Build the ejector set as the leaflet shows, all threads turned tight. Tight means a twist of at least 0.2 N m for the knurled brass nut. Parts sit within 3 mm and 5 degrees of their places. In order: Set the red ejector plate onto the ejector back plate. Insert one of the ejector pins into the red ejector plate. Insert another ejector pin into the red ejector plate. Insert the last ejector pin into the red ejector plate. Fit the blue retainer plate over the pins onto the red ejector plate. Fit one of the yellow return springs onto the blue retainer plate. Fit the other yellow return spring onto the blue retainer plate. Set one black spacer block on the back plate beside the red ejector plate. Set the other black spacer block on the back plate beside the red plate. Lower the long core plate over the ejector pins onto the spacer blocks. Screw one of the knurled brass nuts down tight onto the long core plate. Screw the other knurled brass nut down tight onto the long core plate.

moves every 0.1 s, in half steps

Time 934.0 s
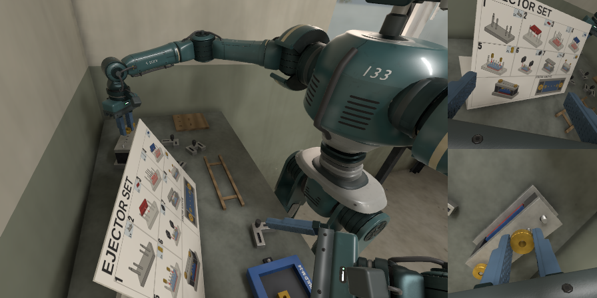C536 R423613423501600499459500409026e487545460 L518585294419540543535473590110e628599279

hold
hold
hold
hold
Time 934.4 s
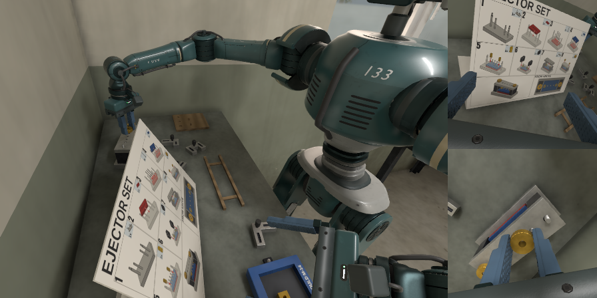C536 R424613423501600499459499409026e487545461 L518585295419540543535473590110e628599279

R500500497
R491504474
R482510453
R482522453
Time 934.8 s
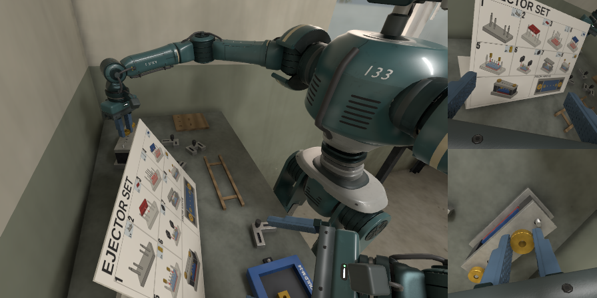C536 R422614419501600499459499409026e485546456 L518585295419540543535473590110e628599279

R487532469
R495524487
hold
R500500500
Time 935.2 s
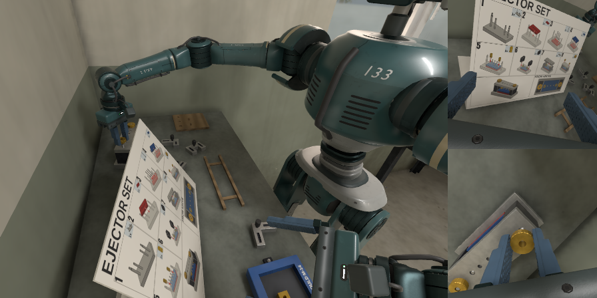C536 R420618414501600499459499409026e484549450 L518585295419540543535473590110e628599279

hold
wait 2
R499502502
R499508502
R500512500
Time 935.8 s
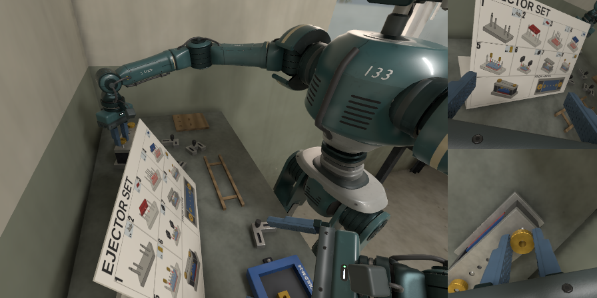C536 R420619415501600499459500409026e484549450 L518585295419540543535473590110e628599279

R500514500
R500514500
hold
hold
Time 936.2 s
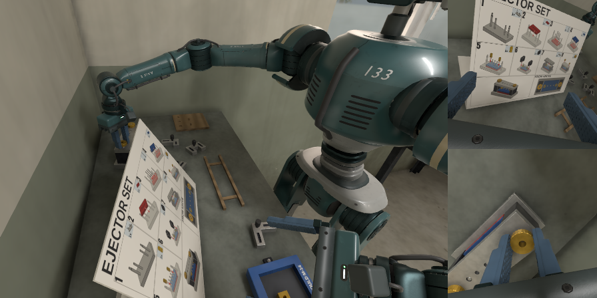C536 R420622415501600499459500409026e484550450 L518585295419540543535473590110e628599279

hold
R500504500
R500508500500508500500
R500508500500544500500
R500504500500582500500
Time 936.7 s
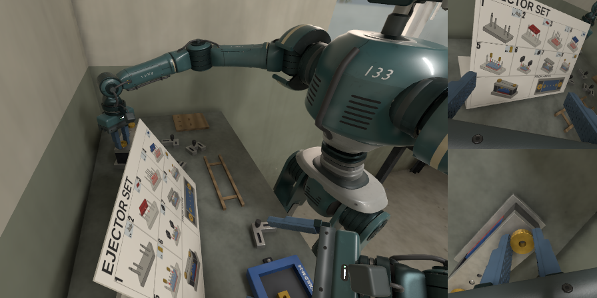C536 R420622415501600499448500415026e484550449 L518585295419540543535473590110e628599279

R500506500500602500500
R500506500499608502500
R502506501499608502500
R502506501500608500500
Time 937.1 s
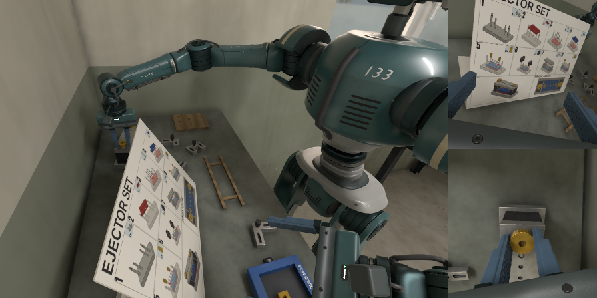C536 R420622415500600499404500473026e484551450 L518585295419540543535473590110e628599279

R502506501498608499500
R502506501498608499500
R502506501498608499500e497494498
R502506501501608498500
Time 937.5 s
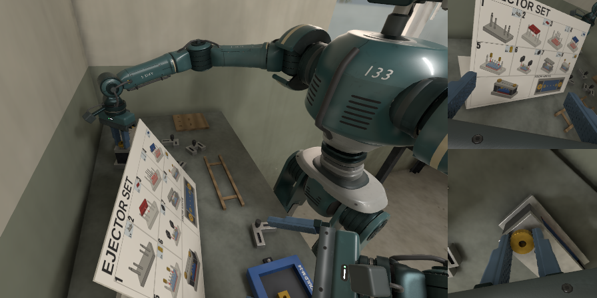C536 R420622415500600498412501548026e484550450 L518585295419540543535473590110e628599279

R502506501501610498500
R502506501500610500500
R502506501500608500500
R502506501498608499500
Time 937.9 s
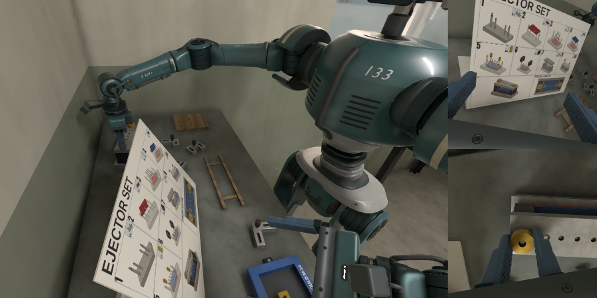C536 R420622415500600499472501596026e484550450 L518585295419540543535473590110e628599279

R502506501498608499500
R502506501498608499500
R502506501500608497500
R502504501500610497500
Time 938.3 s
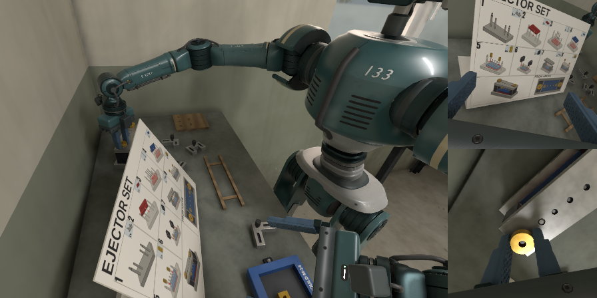C536 R420622415500600499547501588026e484550450 L518585295419540543535473590110e628599279

R502504501500610500500
R502504501500608500500
R502506501500608500500
R502506501498608499500e498494499
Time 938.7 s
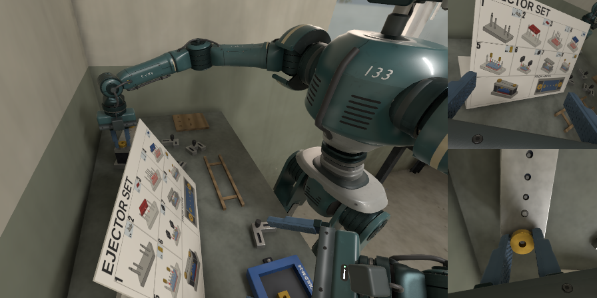C536 R420622415500600499596500530026e484550450 L518585295419540543535473590110e628599279

R502506501498608499500
R502506501501608498500
R502506501501608498500
R500506500498602499500
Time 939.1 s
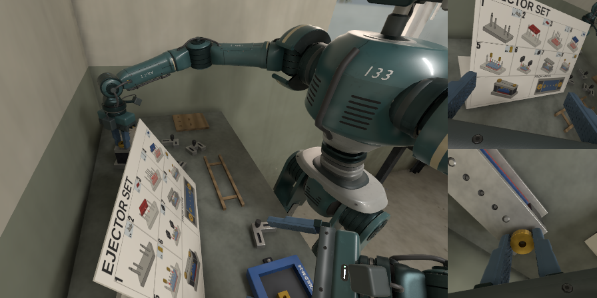C536 R420622415500600499589499454026e484549449 L518585295419540543535473590110e628599279

R500504500498566499500
hold
hold
hold
